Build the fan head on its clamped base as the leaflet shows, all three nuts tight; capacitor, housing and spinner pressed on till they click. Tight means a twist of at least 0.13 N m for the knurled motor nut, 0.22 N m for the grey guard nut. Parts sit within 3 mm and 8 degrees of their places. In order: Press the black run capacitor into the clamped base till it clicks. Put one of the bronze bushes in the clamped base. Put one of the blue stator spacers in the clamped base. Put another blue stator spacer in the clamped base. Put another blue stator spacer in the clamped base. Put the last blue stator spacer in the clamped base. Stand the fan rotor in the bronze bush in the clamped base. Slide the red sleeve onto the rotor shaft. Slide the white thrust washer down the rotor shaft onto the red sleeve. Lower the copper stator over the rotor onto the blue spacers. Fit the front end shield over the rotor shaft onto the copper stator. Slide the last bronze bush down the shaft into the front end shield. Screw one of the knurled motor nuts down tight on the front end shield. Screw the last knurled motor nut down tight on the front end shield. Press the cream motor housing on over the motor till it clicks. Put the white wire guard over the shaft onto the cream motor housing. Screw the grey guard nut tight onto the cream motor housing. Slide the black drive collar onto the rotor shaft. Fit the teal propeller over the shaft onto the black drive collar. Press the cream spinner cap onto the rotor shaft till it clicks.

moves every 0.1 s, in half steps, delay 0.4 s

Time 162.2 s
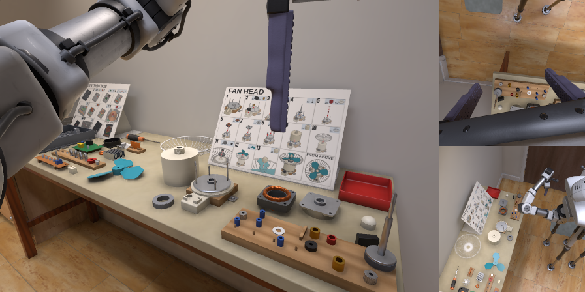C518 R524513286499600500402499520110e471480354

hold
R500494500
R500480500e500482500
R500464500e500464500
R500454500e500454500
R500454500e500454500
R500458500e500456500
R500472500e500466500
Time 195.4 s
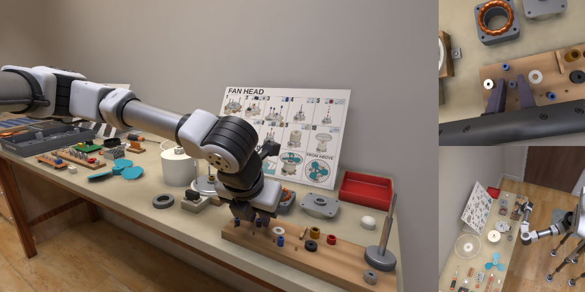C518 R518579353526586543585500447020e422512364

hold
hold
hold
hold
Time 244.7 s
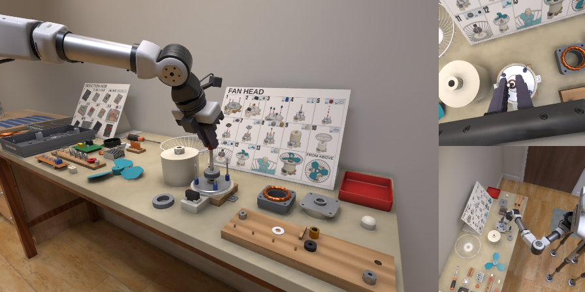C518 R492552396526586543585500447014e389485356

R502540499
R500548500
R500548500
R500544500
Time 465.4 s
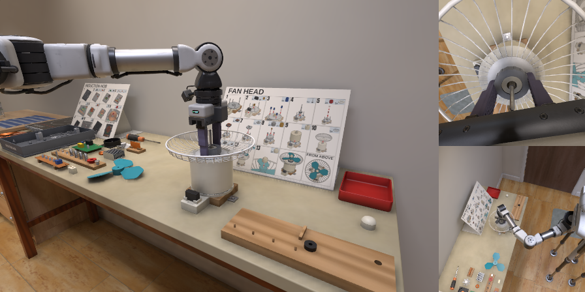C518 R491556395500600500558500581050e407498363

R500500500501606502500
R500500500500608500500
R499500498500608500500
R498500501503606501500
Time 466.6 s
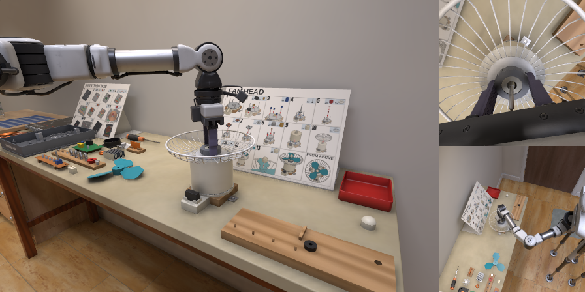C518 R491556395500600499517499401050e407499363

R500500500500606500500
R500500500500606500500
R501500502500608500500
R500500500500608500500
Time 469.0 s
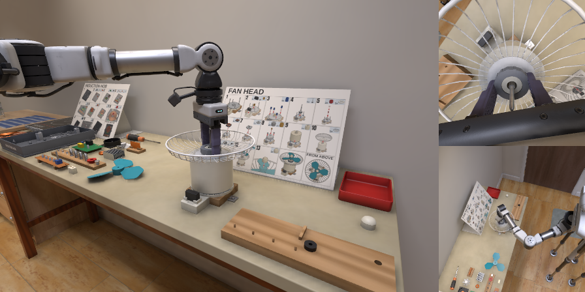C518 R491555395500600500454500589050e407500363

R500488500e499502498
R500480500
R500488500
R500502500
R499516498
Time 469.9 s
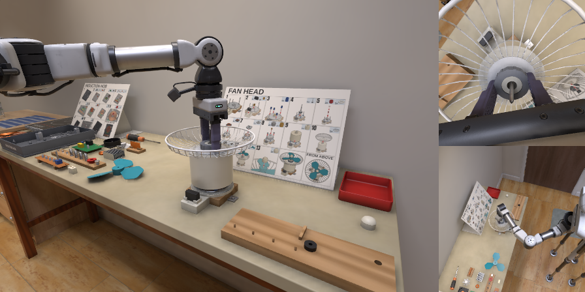C518 R491553395500600500454500589050e407499363

R500526500
hold
R500526500
hold
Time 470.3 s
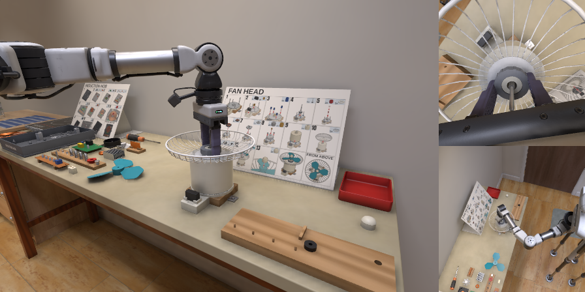C518 R491556395500600500454500589050e407501363

hold
R500506500
R500492500
R499488498
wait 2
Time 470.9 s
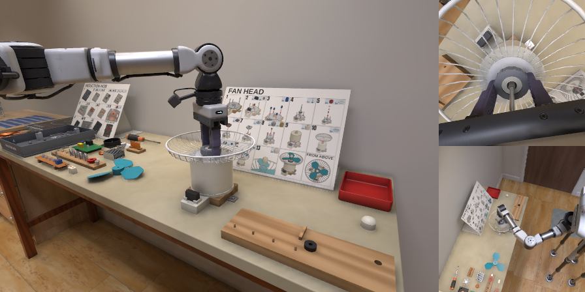C518 R491556395500600500454500589050e407501363

hold
hold
hold
R500482500
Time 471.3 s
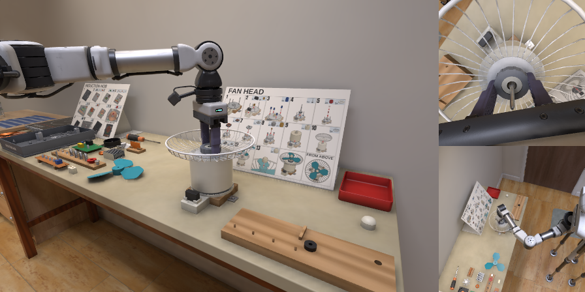C518 R491555394500600500454500589050e407500363

R501466502
R500450500
R500446500
R500450500
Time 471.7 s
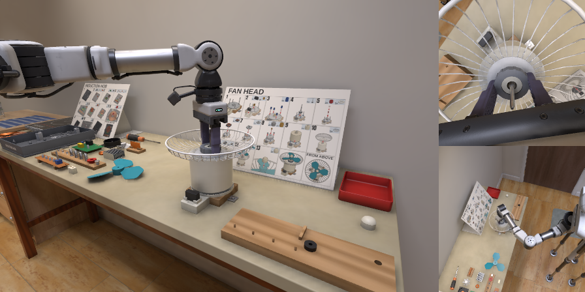C518 R491555394500600500454500589050e407500363

R500464500
R500492500
R500520500
R500540500
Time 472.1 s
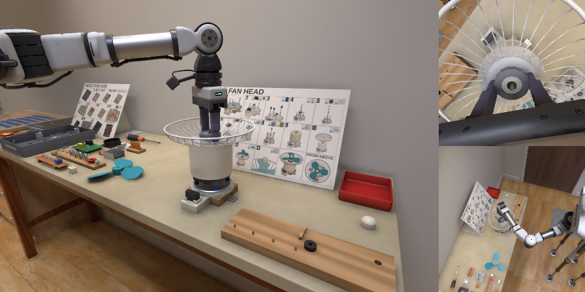C518 R491545395500600500454500589050e408496363

R500544500
R500542500
R500536500
R499528498
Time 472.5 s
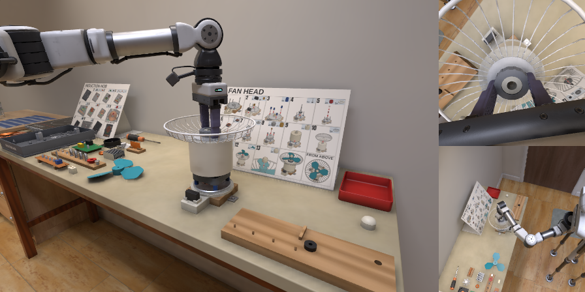C518 R491545395500600500454500589050e408494363

R499522498
R500520500
R500518500
R500524500
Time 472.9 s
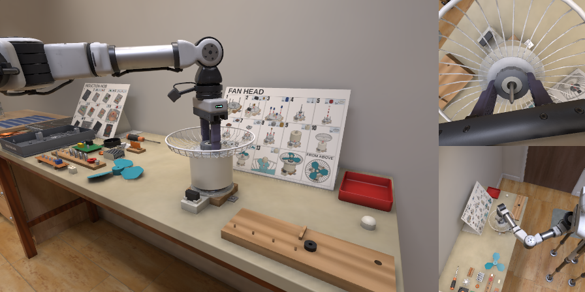C518 R491554395500600500454500589050e407499363

R500530500
R500532500
hold
hold
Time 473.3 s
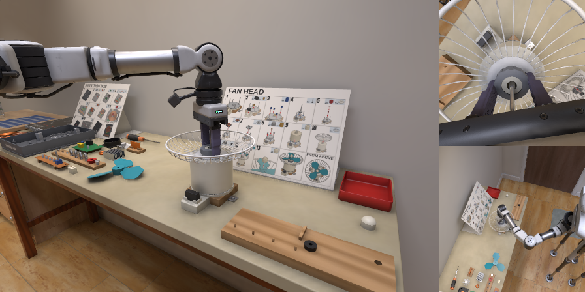C518 R491556395500600500454500589050e407500363

R500510500
R500494500
R500490500
R499490498
hold
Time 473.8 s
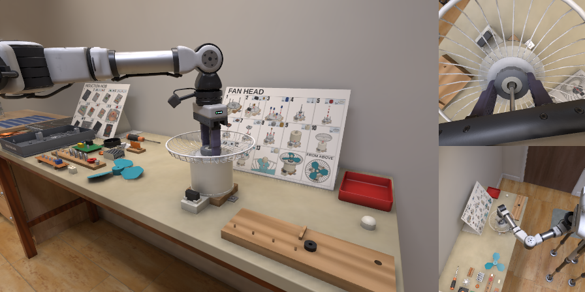C518 R491556395500600500454500589050e407501363

hold
hold
hold
R500500500
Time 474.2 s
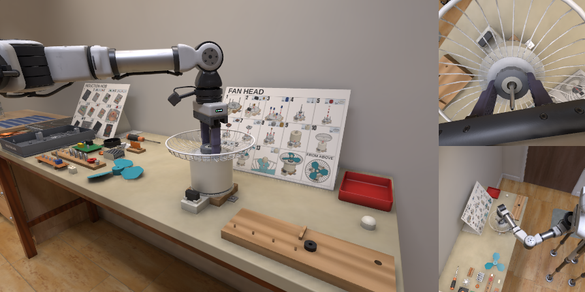C518 R491555394500600500454500589050e407500363

R500506500500500500515
hold
hold
hold
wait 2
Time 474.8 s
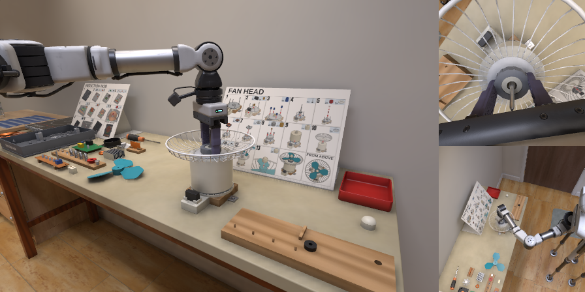C518 R491556395500600500454500589050e407500363

hold
R500496500
R500490500500492500500
R500492500500456500500
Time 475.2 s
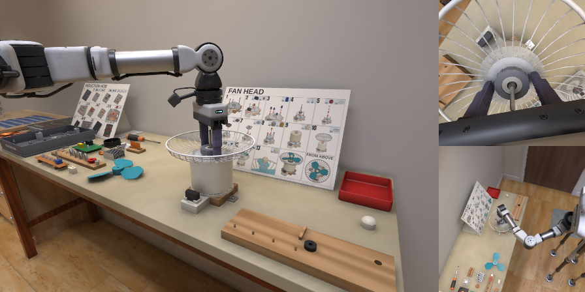C518 R491556395500600500454500589065e407500363

R500498500500418500500e497504499
R500500500500398500500
R500500500500394500500
R500500500500394500500
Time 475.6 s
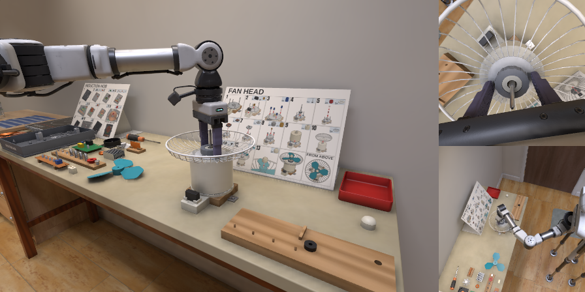C518 R491555395500600500449500586065e407500363

R500500500499394498500
R501500502499394498500
R500500500500394500500
R502500499500394500500
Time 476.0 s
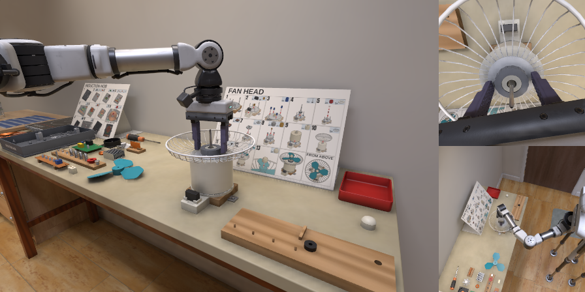C518 R491554395500600500404500529065e407500363

R500500500500394500500e497504499
R500500500500394500500
R500502500500394500500
R500500500500394500500
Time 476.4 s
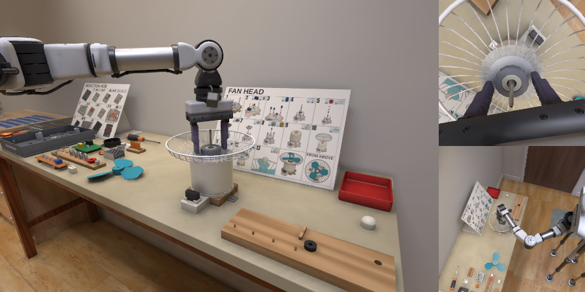C518 R491554395500600500412500453065e407499363

R500500500500392500500
R500500500502392499500
R500500500501394497500
R500500500499394498500
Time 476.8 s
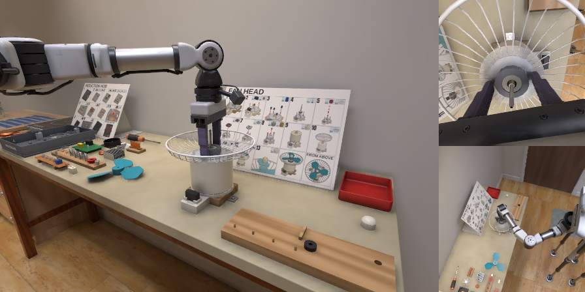C518 R491555395500600500470500404065e407499363

R500500500500394500500
R500500500500394500500
R500500500500394500500e500502500
R500500500499394498500
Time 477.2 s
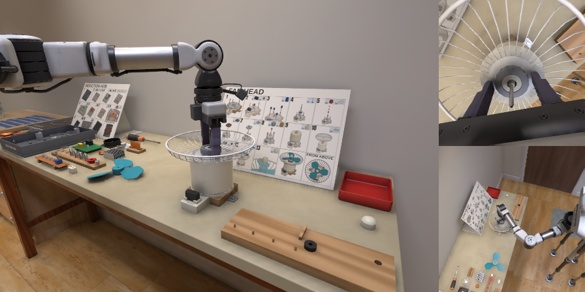C518 R491555395500600500547500412065e407498363

R500500500499394498500
R500500500500394500500
R500500500500394500500
R500500500500394500500
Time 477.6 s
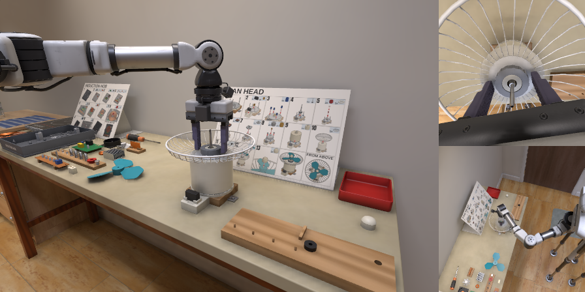C518 R491555395500600500596500471065e407497363

R500500500500394500500
R500500500500394500500
R500500500500400500500
R500500500500436500500
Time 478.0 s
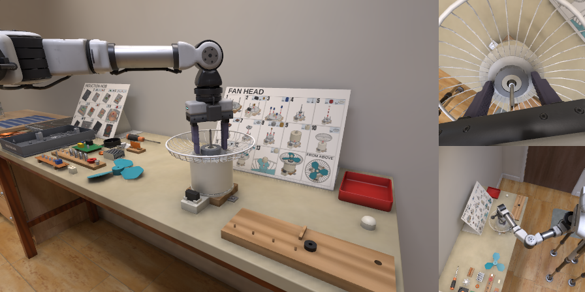C518 R491555395500600500588500547065e407496363

hold
hold
R500500500500500500460
R500500500500500500460
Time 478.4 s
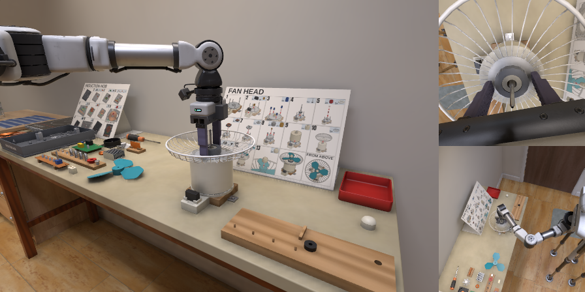C518 R491555395500600500534500594065e407494362

R500500500500500500460
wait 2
R500500500500500500460
R500500500500500500490
R500506500500500500490
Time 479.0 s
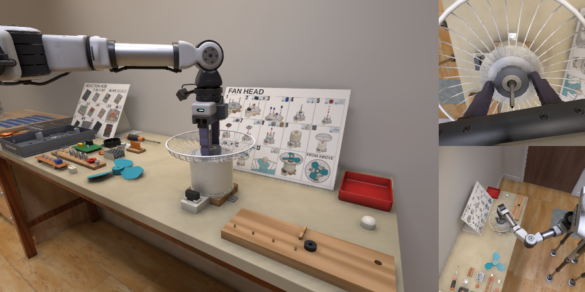C518 R491555395500600500530500595058e407494362

R500510500500508500490
R500512500500544500500e498516501
R500512500500584500500
R500512500498604501500
R500512500498608501500
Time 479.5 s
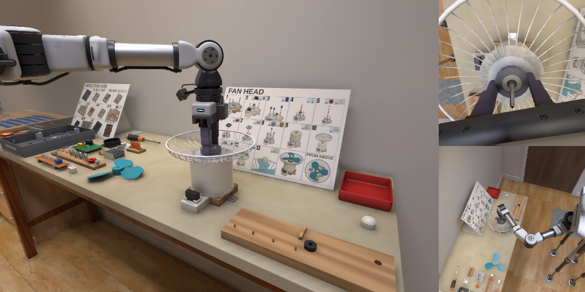C518 R491555395500600500531500595050e407494362

R500510500500608500500
R500510500500608500500
R500510500501608502500
R500510500501608502500
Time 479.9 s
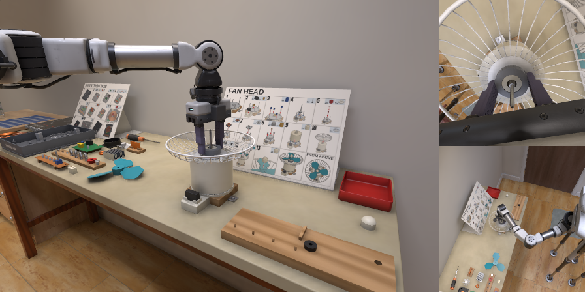C518 R491555395500600500579500561050e407496363

R500510500501608502500
R500510500501606502500e501516502
R500510500501608502500
R500510500501608502500
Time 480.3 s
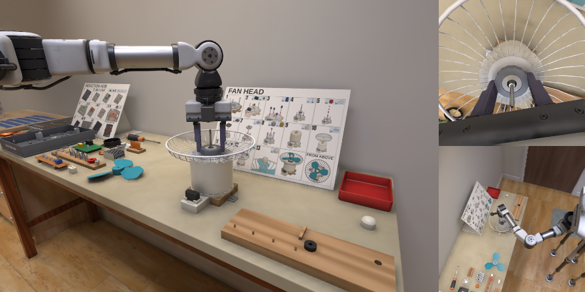C518 R491555395500600500599500488050e407496363

R498510501501608502500
R498510501501608502500
R498510501500608500500
R500510500501608502500
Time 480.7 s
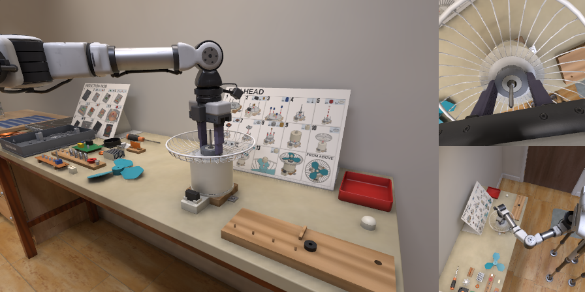C518 R491555394500600500561500421050e407498363

R500510500503608501500e497510499
R501510502503608501500e497512499
R501508502500608500500e497508499
R501508502500608500500e500504500
